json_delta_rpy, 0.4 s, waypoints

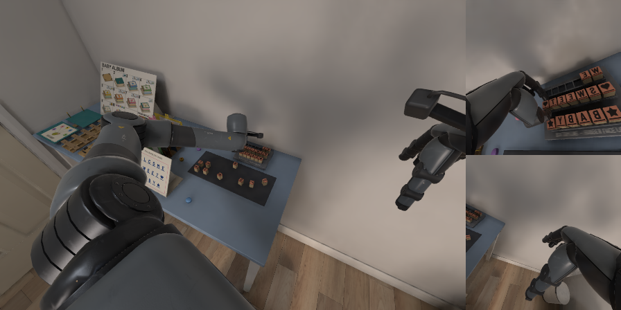R 441 -53 382, 0 0 -100, 100 0 0, 96, tips 17 -13 122, 29 106 123, 6 107 125, -18 107 121. L 614 425 42, -2 0 -100, -85 -53 1, 8, tips 16 -29 123, 25 -64 125, 6 -45 64, -14 -42 57. Camera 111 53 621, 53 45 -72, 65 -76 0

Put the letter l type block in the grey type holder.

{"right": {"position": {"x": 0.0, "y": 0.0, "z": -0.1}}, "left": {"position": {"x": 0.3, "y": 0.1, "z": 2.4}, "thumb": {"thumb_x": 0.0, "thumb_y": 0.5, "thumb_z": 0.1}, "index": {"index_x": -0.2, "index_y": -0.1, "index_z": 0.0}, "middle": {"middle_x": 0.0, "middle_y": 0.0, "middle_z": 0.3}, "ring": {"ring_x": 0.1, "ring_y": -0.1, "ring_z": 0.0}}}
